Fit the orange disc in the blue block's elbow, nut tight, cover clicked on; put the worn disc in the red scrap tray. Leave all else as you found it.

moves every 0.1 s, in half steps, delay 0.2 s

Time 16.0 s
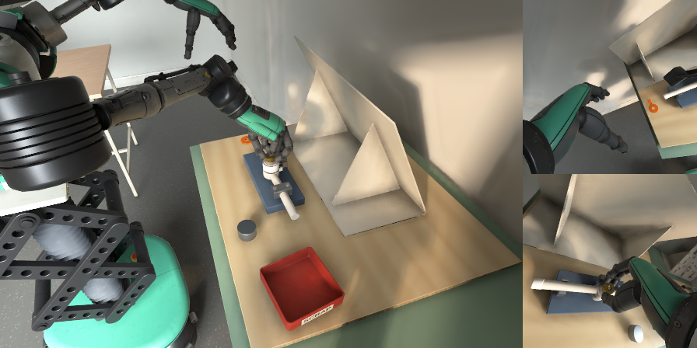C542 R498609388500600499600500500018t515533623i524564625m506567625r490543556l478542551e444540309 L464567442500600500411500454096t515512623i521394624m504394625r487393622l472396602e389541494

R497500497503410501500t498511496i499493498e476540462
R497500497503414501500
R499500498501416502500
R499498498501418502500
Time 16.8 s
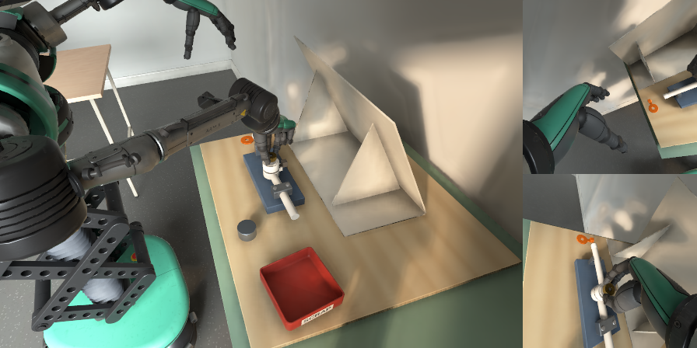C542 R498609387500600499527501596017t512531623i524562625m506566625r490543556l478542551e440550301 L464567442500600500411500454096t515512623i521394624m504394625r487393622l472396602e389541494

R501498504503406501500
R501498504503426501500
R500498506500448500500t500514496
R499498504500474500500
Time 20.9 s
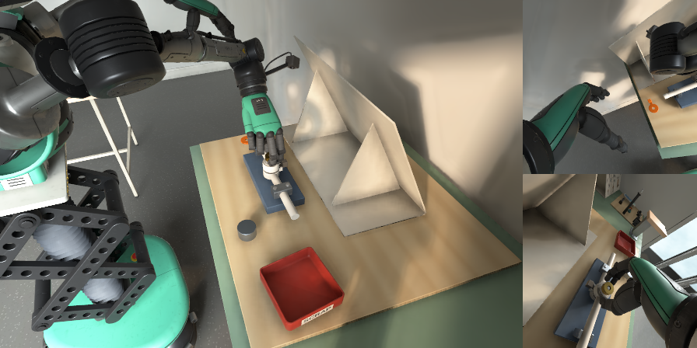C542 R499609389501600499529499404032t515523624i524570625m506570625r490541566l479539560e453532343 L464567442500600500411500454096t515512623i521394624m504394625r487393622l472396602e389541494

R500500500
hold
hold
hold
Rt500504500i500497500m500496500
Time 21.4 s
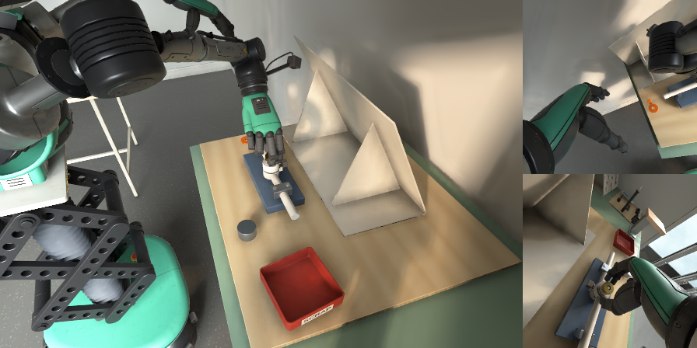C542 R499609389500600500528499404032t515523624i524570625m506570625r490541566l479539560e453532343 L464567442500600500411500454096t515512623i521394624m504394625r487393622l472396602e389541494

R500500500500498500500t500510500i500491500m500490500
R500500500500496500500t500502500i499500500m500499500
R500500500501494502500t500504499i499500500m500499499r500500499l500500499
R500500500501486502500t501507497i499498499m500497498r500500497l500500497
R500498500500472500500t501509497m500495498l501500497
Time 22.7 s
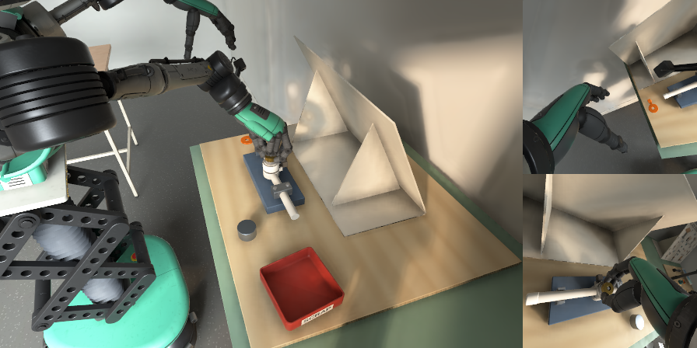C542 R498609388500600499599500484018t516532624i523565625m507566625r490540559l479540553e446533318 L464567442500600500411500454096t515512623i521394624m504394625r487393622l472396602e389541494

R497500499502404499500r499501499l500501499e468538446
R497500499502414499500
R497500499503420501500
R497500499501420502500r500501499l500501499
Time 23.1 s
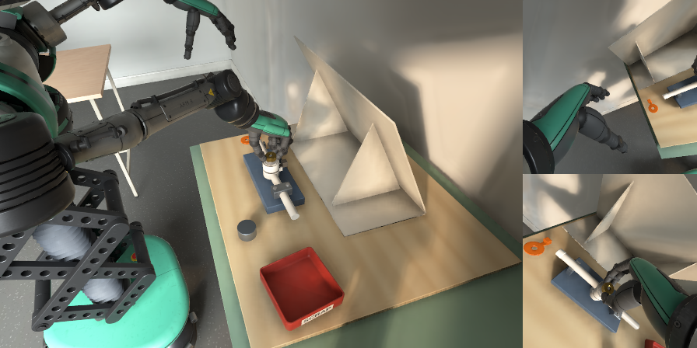C542 R498609387500600499584500554018t515532624i523565625m507566625r490542557l479541551e438543301 L464567442500600500411500454096t515512623i521394624m504394625r487393622l472396602e389541494

R499500498501420502500
R499500498501416502500
R499500498500412500500
R499500498500408500500
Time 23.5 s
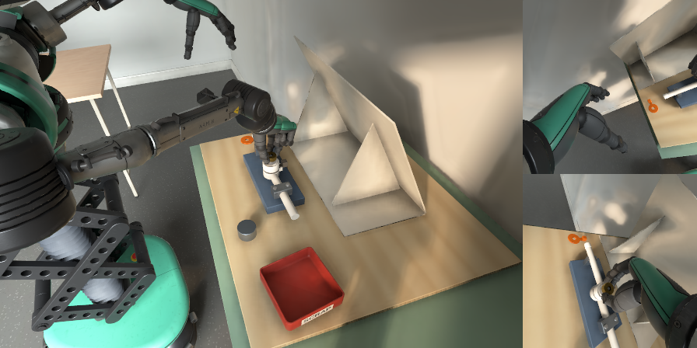C542 R499609387500600500540500592018t515532624i523565625m507566625r490543556l478542551e438546300 L464567442500600500411500454096t515512623i521394624m504394625r487393622l472396602e389541494

R501500497501400502500
R501500497501398502500
R502500499503416501500
R500498500502440499500
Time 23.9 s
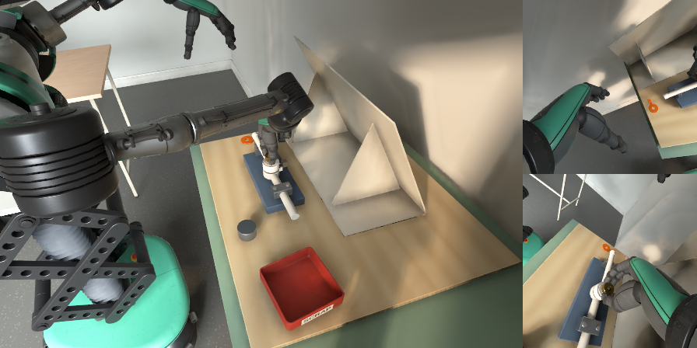C542 R499609387500600499471501596018t515532624i523565625m507566625r490543556l478542550e446546310 L464567442500600500411500454096t515512623i521394624m504394625r487393622l472396602e389541494

R499498498500468500500
hold
hold
Rt501511497
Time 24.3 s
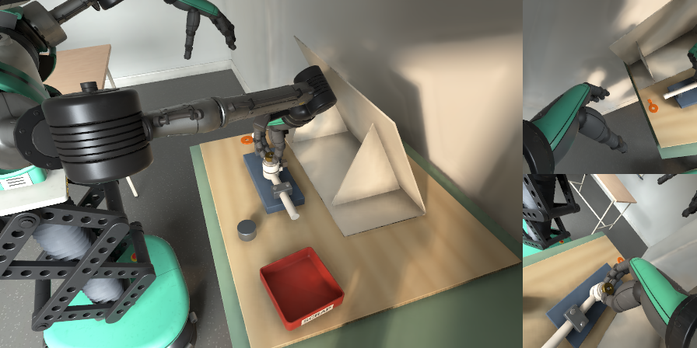C542 R499609387500600500438500578018t515532624i523565625m507566625r490543556l478542550e452547321 L464567442500600500411500454096t515512623i521394624m504394625r487393622l472396602e389541494

R499500498499502498500t501505499i500498500m500496499
R499500498497508499500t500499500i500501500m500500501
R499500496497522499500m500501500
R499500496500540500500t500499500i500502500m500502500
R497500499499568498500t500498500i500502500m500502499
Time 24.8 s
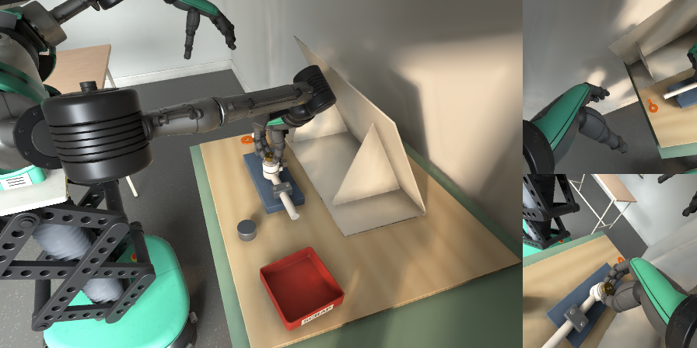C542 R499609387500600500440500580020t515531624i524566625m507566626r490543556l478542550e452546321 L464567442500600500411500454096t515512623i521394624m504394625r487393622l472396602e389541494

R497500499499592498500t500497500i500503500m500502499
R496498501501600497500t500497500i500503500m500502499
R494498502501600497500i500502500
R496496506502592499500
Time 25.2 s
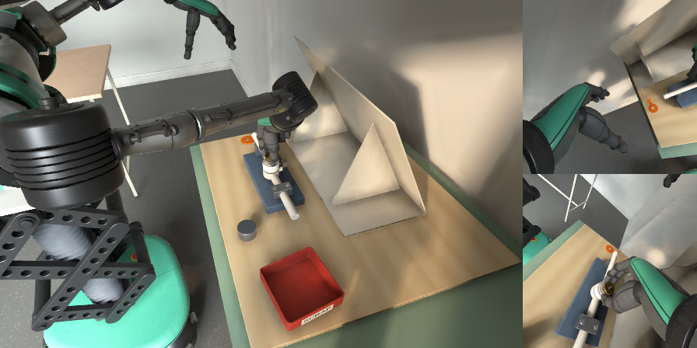C542 R499609386500600498482502598026t515529624i524568625m507570625r490543556l478542550e445546309 L464567442500600500411500454096t515512623i521394624m504394625r487393622l472396602e389541494

R498496505502582499500t500498500i500498500m500499500r500499501l500499501
R499498504501576497500i500499500r500498502
R499500503499578498500t500498500r500498506l501498505e492472503
R499498503499578498500t500498500l501499504e503476514
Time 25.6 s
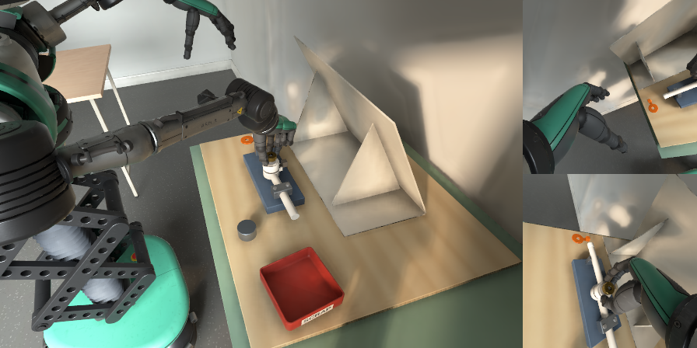C542 R498609387499600499548501588029t515527624i524570625m507571625r490542556l478541551e437544300 L464567442500600500411500454096t515512623i521394624m504394625r487393622l472396602e389541494

R499498503499584498500l501498504e515486522
R501498502499594498500r500500502l500499504
R501500502499604498500r500500502l500500504
R501498504497608499500r500500502
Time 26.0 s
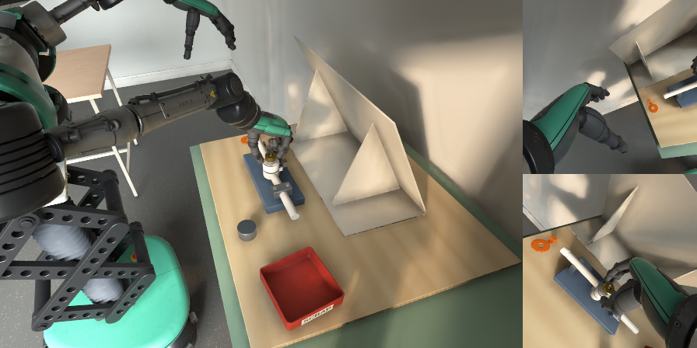C542 R498609387500600500592500539031t515524624i524569625m507570625r490540562l479539556e439538305 L464567442500600500411500454096t515512623i521394624m504394625r487393622l472396602e389541494

R501498504497608499500i500501500r500500502e541458602
R503498503497608499500r500500502
R503500501498608501500e541504596
R501500504498608501500
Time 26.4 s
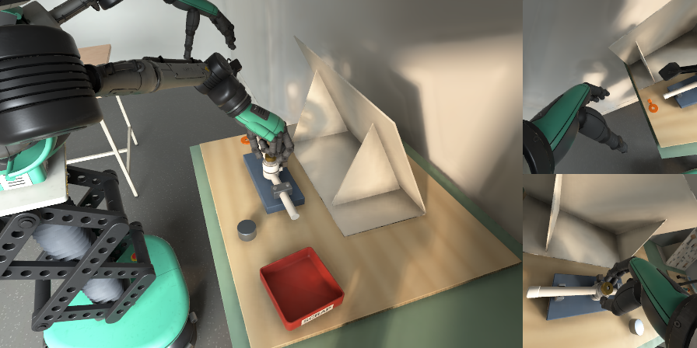C542 R499609388501600500596500472031t515524624i524569625m507570625r490540564l478539559e445530319 L464567442500600500411500454096t515512623i521394624m504394625r487393622l472396602e389541494

R501502502498598501500
R499500504498576501500
R499500503499552503500
R498500501501526502500
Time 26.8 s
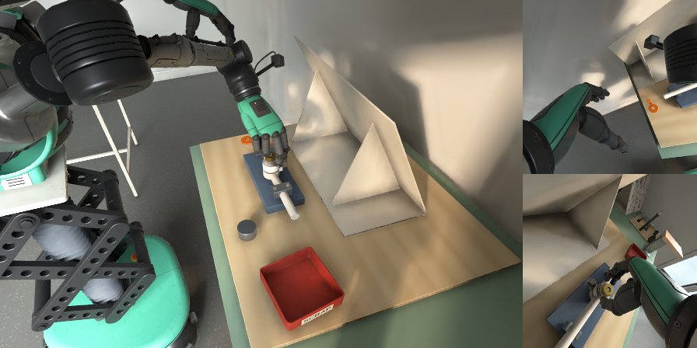C542 R500609388501600500543499410031t515524624i524570625m507570625r490540566l478539560e453532341 L464567442500600500411500454096t515512623i521394624m504394625r487393622l472396602e389541494

hold
hold
hold
R500500500500498500500t500503500i500496500m500496500
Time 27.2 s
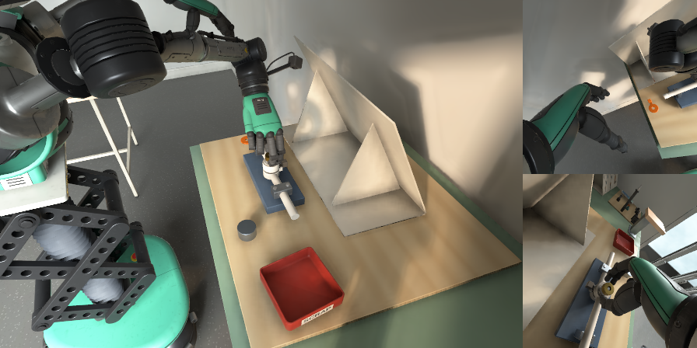C542 R499609388500600500527500404031t515524624i524570625m507570625r490540566l478539560e453532343 L464567442500600500411500454096t515512623i521394624m504394625r487393622l472396602e389541494

Rt500509500i500490500m500490500
R500498500500496500500t501502500i500499500m500499500
R500498500500494500500t501505499i499499499m499499499r500500499l501500499
R499500503500486500500t501509497i499498498m499497497r500500497l501500497
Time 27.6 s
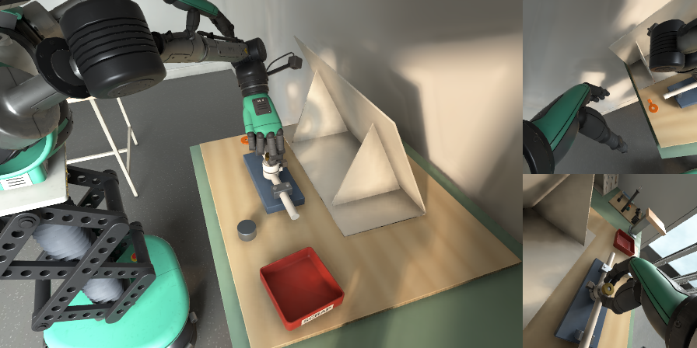C542 R500609388500600500528500404021t515529624i524564626m507566626r490540566l478539560e453532343 L464567442500600500411500454096t515512623i521394624m504394625r487393622l472396602e389541494

R498500501500472500500t501511497i499496499m500495498
R497498499500442500500t501510497i500495499m500494498r500500497l501500497e490494455
R497498497501414502500t500507498m500495499r500500497
R495498498501398502500t499505499i500497499l500500498
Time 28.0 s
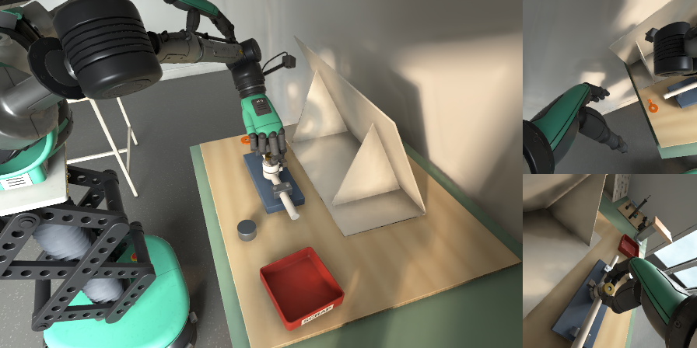C542 R499609388500600500544500410019t516532623i523565625m506567624r490540563l479539557e453532341 L464567442500600500411500454096t515512623i521394624m504394625r487393622l472396602e389541494

R495498498500392500500t498507498r500500497l500500498
R494498496502392499500t498509497i499496499m500495498l500500498
R494498496503392501500t498510497r500501497l500501498
R496500495501392502500i499495499m500494498l500501498e460560402
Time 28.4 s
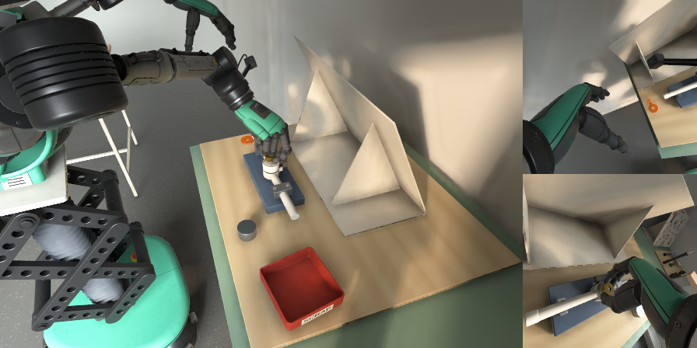C542 R499609388500600499594500465019t517531623i524564624m506566625r490540559l479539554e448531324 L464567442500600500411500454096t515512623i521394624m504394625r487393622l472396602e389541494

R497500497500394500500t497509498i499494499
R499500496502404499500m500493498r499501499l500501499e468538446
R499500496503414501500
R501500496503418501500
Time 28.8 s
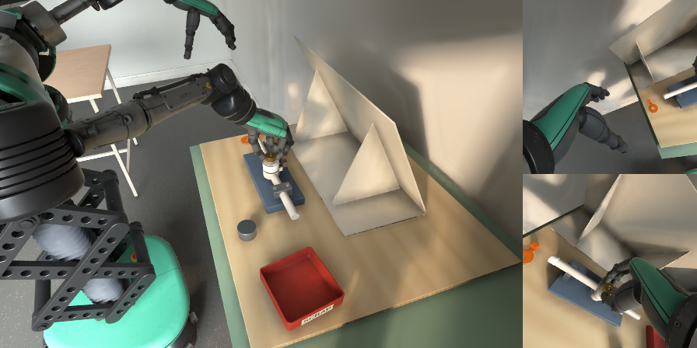C542 R498609388500600499591501541018t516532623i523564625m506566625r490541557l479540552e440542304 L464567442500600500411500454096t515512623i521394624m504394625r487393622l472396602e389541494

R501500496503420501500r500502499l500501499
R502500495501420502500
R502500495501418502500
R504500494501414502500
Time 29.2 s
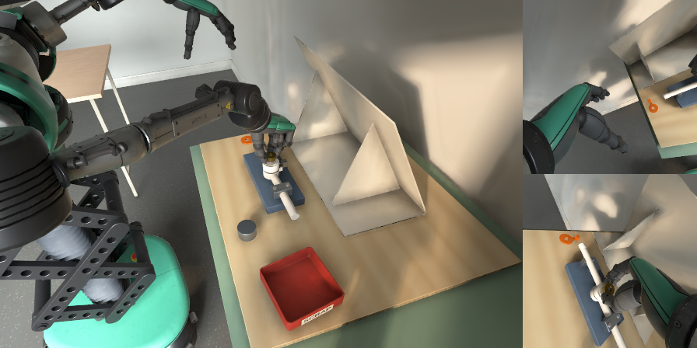C542 R498608387501600499552501585018t515532624i523563625m506566625r490543556l478542551e437546299 L464567442500600500411500454096t515512623i521394624m504394625r487393622l472396602e389541494

R505500496501408504500
R505500496501400504500
R506500498503400503500
R506500498503416501500
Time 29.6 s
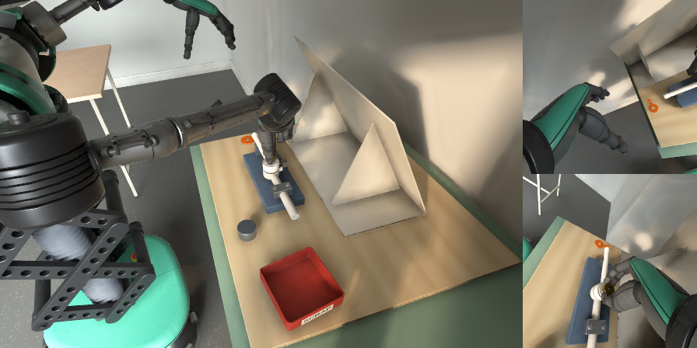C542 R499608387500600498489502599018t516532624i524564625m506566625r490543556l478542551e443546306 L464567442500600500411500454096t515512623i521394624m504394625r487393622l472396602e389541494

R504498499501440502500
R504498499501468502500
hold
hold
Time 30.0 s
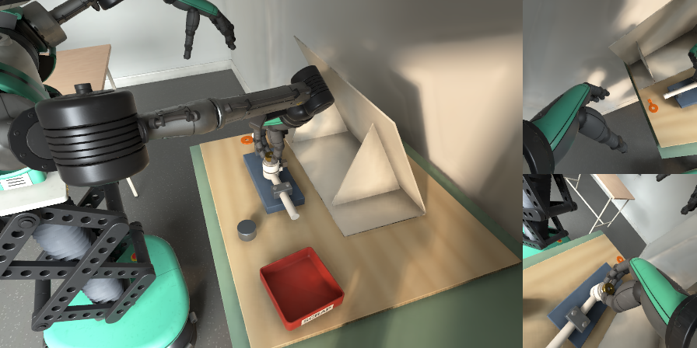C542 R499608387500600500438500578018t516532624i524564625m506567625r490543556l478542551e452547321 L464567442500600500411500454096t515512623i521394624m504394625r487393622l472396602e389541494

R500500500500500500500
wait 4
R500500500500500500500
hold
hold
hold
R502500499498502501500t499506498i499497499m500495498
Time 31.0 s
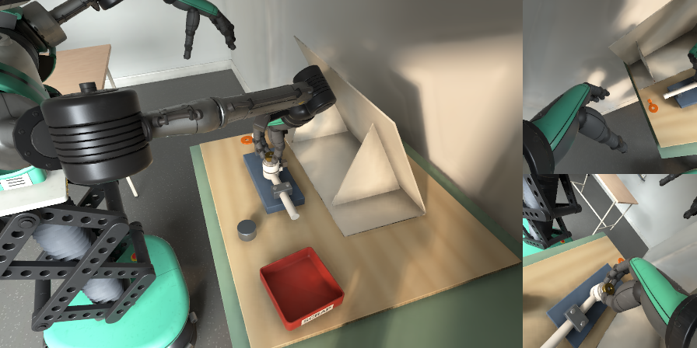C542 R499609387500600501437500578018t516532624i523564625m506566625r490543556l478542551e452547321 L464567442500600500411500454096t515512623i521394624m504394625r487393622l472396602e389541494

R502498499496508501500t500501500i500499500m500499500
R502498499498522501500t500499500i500501500m500501500
R502500499500542500500t500499500i500501500m500501500
R500500500500570500500t500498500i500502500m500502500
R496500501499592498500t500497500i500502500m500502500
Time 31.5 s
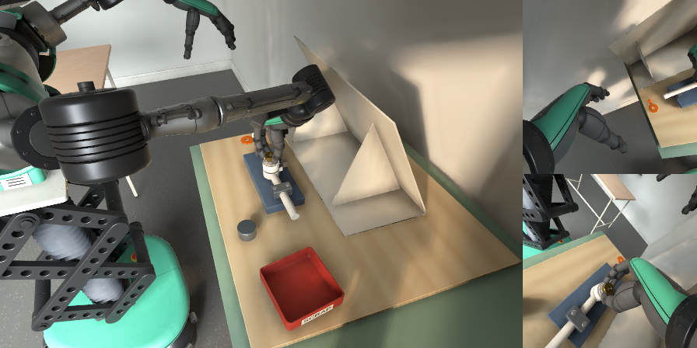C542 R499608387500600499447501584021t516531624i524565625m506568625r490543556l478542551e450546317 L464567442500600500411500454096t515512623i521394624m504394625r487393622l472396602e389541494

R494498502499598498500t500497500i500502500m500502500
R494498502499598498500m500501500
R497498503501590497500t500498500m500499500
R498498505501582497500t500497500i500501500r500499502l500499501e474476480
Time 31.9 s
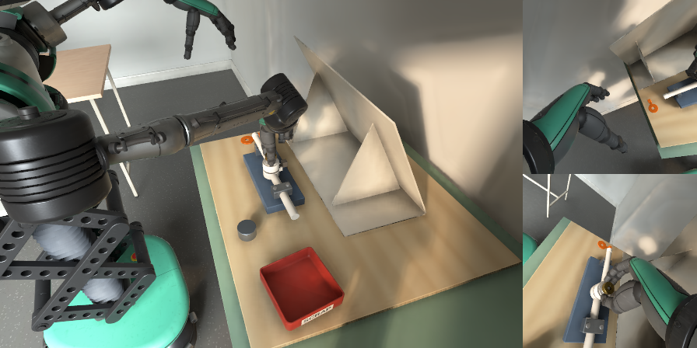C542 R499609387500600498500502600026t516528624i524568625m506570625r490543556l478542551e443546306 L464567442500600500411500454096t515512623i521394624m504394625r487393622l472396602e389541494

R497498503500578500500r500498506l501498505
R499498503500576500500t500498501r500499504l500498504
R498500501499576498500t500498501r500499506l501498505e498460518
R498500501497580499500r500499505l501499504e510478522
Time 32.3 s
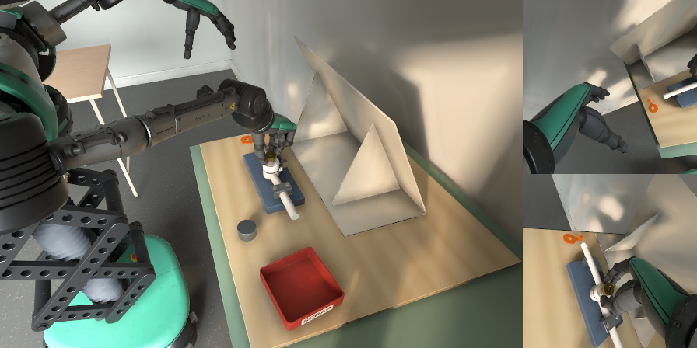C542 R498608387499600499559501581029t515526624i524569626m506570625r490542558l478541553e437542301 L464567442500600500411500454096t515512623i521394624m504394625r487393622l472396602e389540494

R501500502497590499500l501500504e523478539
R503500501497600499500l500500502
R503498501497606499500r500500501
R501498504497608499500
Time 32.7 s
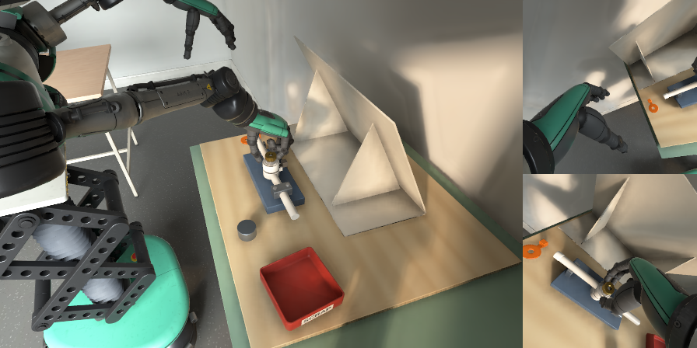C542 R498608387499600500594501534031t515524625i524569626m506570626r490540565l479539558e438535306 L464567442500600500411500454096t515512623i521394624m504394625r487393622l472396602e389541494

R501500504497608499500e541480600
R503500503497608499500e548522585
R503500501498608501500
R500502500498602501500
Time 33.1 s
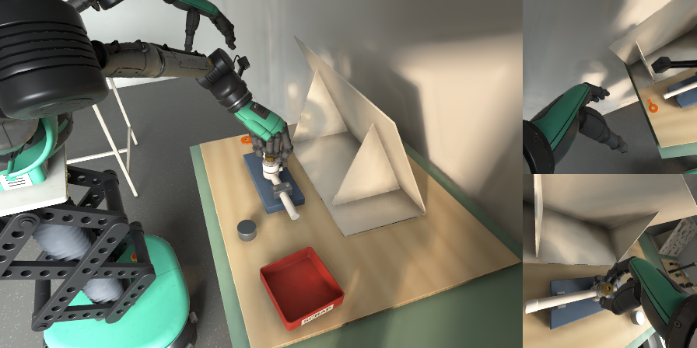C542 R499608388500600500591500458031t515523625i524569626m506570626r490540566l478539559e446527325 L464567442500600500411500454096t515512623i521394624m504394625r487393622l472396602e389541494

R499500503498582501500
R499500503499558503500
R499500503499530503500
hold
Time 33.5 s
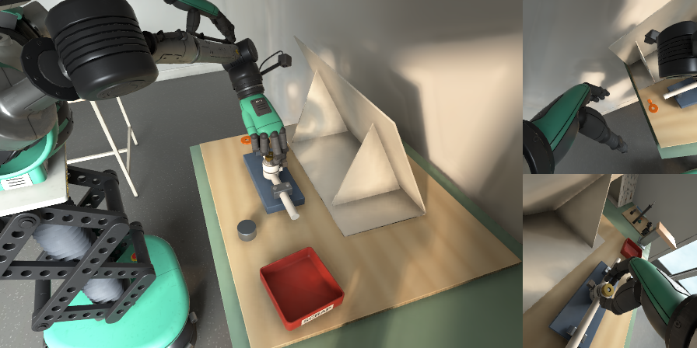C542 R500609388501600500540499409031t515523625i524569626m506570626r490540566l478539559e453531340 L464567442500600500411500454096t515512623i521394624m504394625r487393622l472396602e389541494

hold
R499500498500500500500
hold
Rt500505500i500496500m500496500
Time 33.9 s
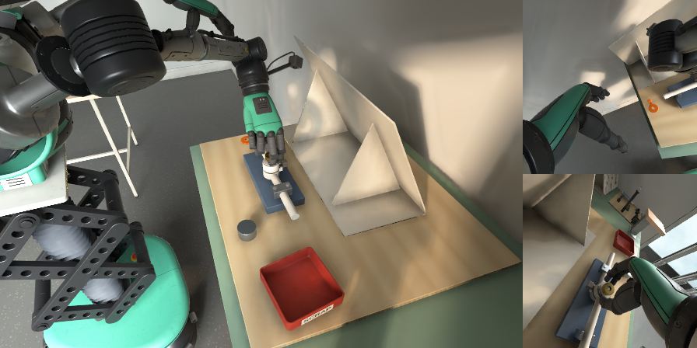C542 R500609388500600499528499404031t515523625i524569626m506570626r490540566l478539559e453532344 L464567442500600500411500454096t515512623i521394624m504394625r487393622l472396602e389541494

Rt500506500i500494500m500495500
R500498500502498499500t500506500i500494500m500495500
R498498501502496499500t500506500i500494500m500500499
R498498501500492500500t500503499i500497499m500498499e501504491
R498500501500484500500t500506498i499497499m500495498
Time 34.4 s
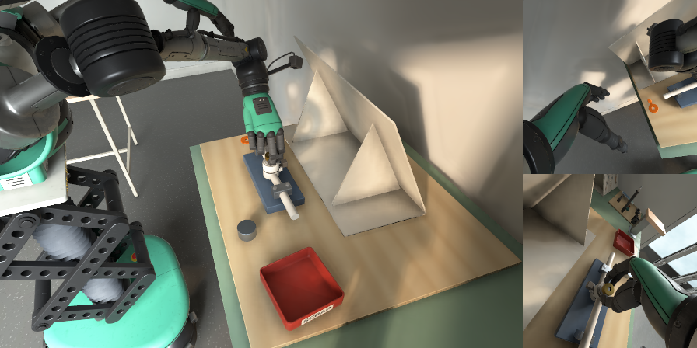C542 R500609388500600500529500404021t515529625i524564626m506566626r490540566l478539559e453532343 L464567442500600500411500454096t515512623i521394624m504394625r487393622l472396602e389541494

R498500501501470502500t500510497i499495498m500493498r500500497l501500497
R496498499501440502500
R495498498500414500500i499494498r500500497
R495498498502398499500m500494498r500500497l501501497
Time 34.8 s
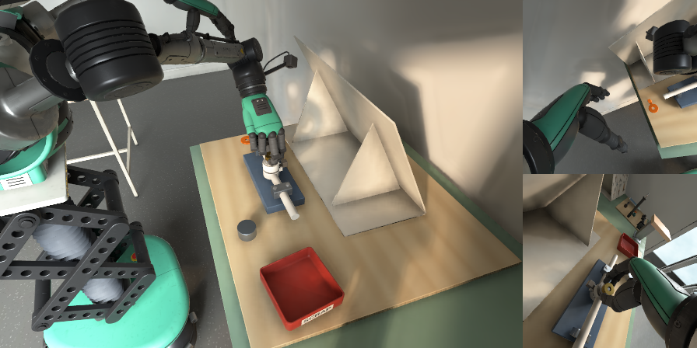C542 R499609388500600500540500408019t516531624i524563626m506566625r490540565l479539559e453532340 L464567442500600500411500454096t515512623i521394624m504394625r487393622l472396602e389541494

R495498498502392499500t499511496i499494498m500494498
R493498498500390500500t499513496i499493498m500493498r500500497l500500498
R495498498500392500500r500501497l500500498e461548393
R495500498503394501500i498492498l500500498
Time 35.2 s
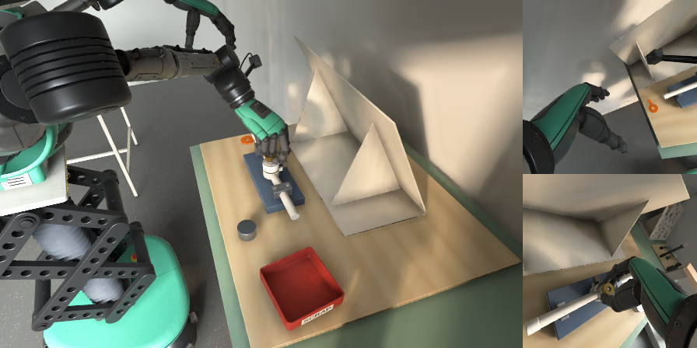C542 R499609388500600500594500466018t516531624i524563625m506565625r490540561l479540554e446533318 L464567442500600500411500454096t515512623i521394624m504394625r487393622l472396602e389541494

R494500496503396501500m500492497r500501498l500501498
R496500495502404499500r500501498e465536445
R497500497502414499500
R499500496503418501500
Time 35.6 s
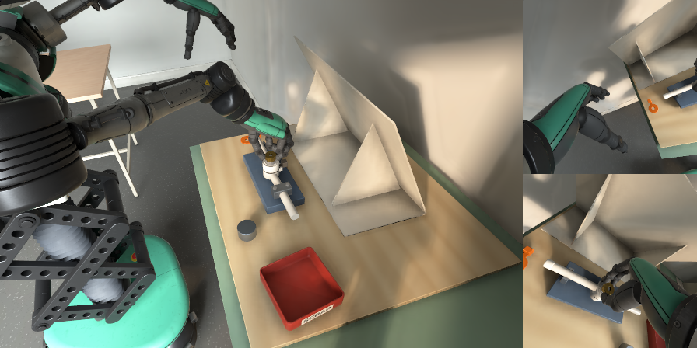C542 R498608388499600499594501533018t516532624i524564626m506566626r490541558l479540552e440542304 L464567442500600500411500454096t515512623i521394624m504394625r487393622l472396602e389541494

R499500496503420501500r499501499l500501499
R501500496501420502500
R501500496501416502500
R501500496501412502500
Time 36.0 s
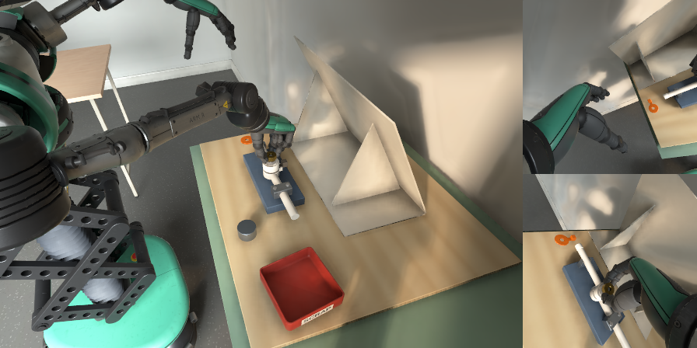C542 R498608387500600500558500582018t515532624i524563625m506566625r490542556l478541551e437546299 L464567442500600500411500454096t515512623i521394624m504394625r487393622l472396602e389541494

R502498495501408502500
R503498497501400502500
R503498497501400502500
R503498497503418501500
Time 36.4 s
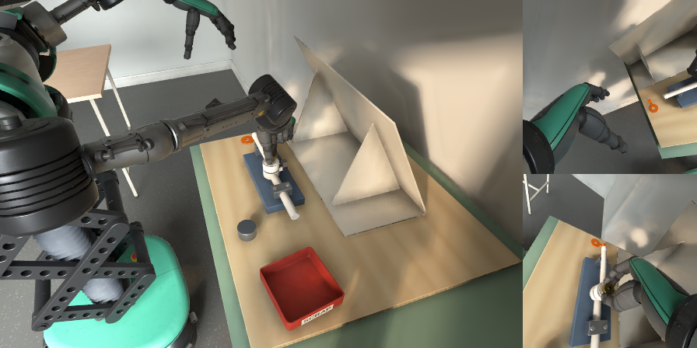C542 R499608387501600499488501599018t515532624i524563626m506566625r490543556l478542551e446546310 L464567442500600500411500454096t515512623i521394624m504394625r487393622l472396602e389541494

R503498497501444502500
R501498497501472502500
hold
hold
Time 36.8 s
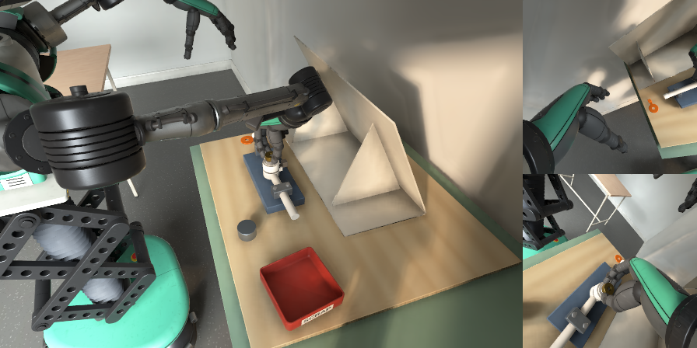C542 R499608387501600500442500581018t515532624i524563626m506566625r490543556l478542551e451546319 L464567442500600500411500454096t515512623i521394624m504394625r487393622l472396602e389541494

R501498497498500501500
hold
hold
Rt501508498i499495498m500494498
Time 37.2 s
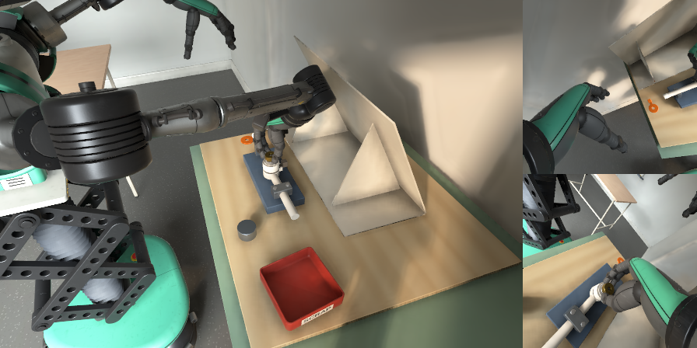C542 R499608387500600500438500579018t515532624i524563626m506566625r490543556l478542551e452547321 L464567442500600500411500454096t515512623i521394624m504394625r487393622l472396602e389541494

R501498497499506503500t500502500i500499500m500499500
R502500499499522503500t500499500i500501500m500501500
R499500498500542500500t500499500i500501500m500501500
R497500499499570498500t500498500i500502500m500502500
R496500499497592499500t500497500i500502500m500502500
